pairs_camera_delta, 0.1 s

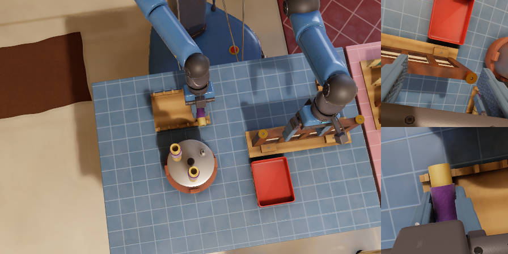R 33 -51 1501, 6 58 81, -99 15 -3, 30. L 316 16 1243, -17 46 87, -96 14 -26, 94. Camera 1485, 0 -21 -98

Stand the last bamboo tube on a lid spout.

R: position x=+1 y=-2 z=-13 rotation rx=-1.7 ry=+0.0 rz=+0.2 grip=-29
